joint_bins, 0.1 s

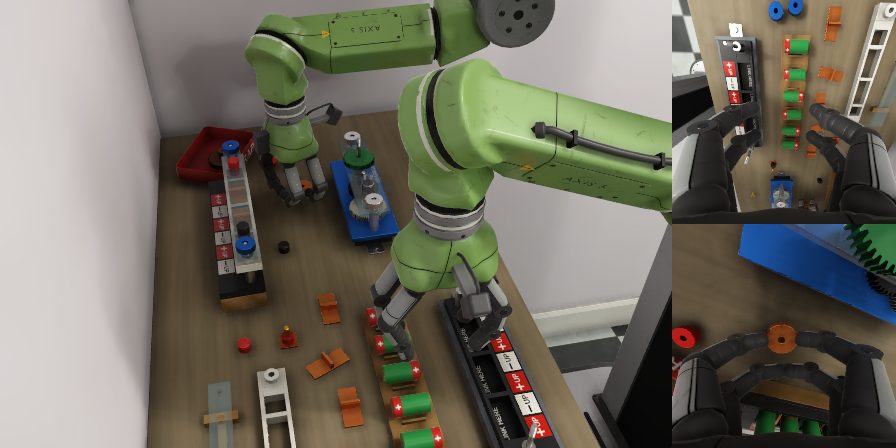R joints 7 15 10 62 147 105 27, 530 -249 17, 0 0 -100, -39 92 0, 24, tips 18 -22 131, 18 18 131, -18 6 127, -18 -6 127. L joints -5 -22 50 82 125 142 -50, 427 165 150, 0 0 -100, 100 0 0, 55, tips 18 36 146, 18 -36 146, -18 -36 147, -18 36 146. Torso joints 834. Base. Camera 587 585 683, -11 -74 -66, -98 17 -3

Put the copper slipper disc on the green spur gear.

127 113 144 143 115 152 89 18 128 128 128 128 128 128 128 128 128 128 128 128 128 128 128 128 128 128 128 113 128 128 128 128 128 128 128 128 128 128 128 128 128 128 128 128
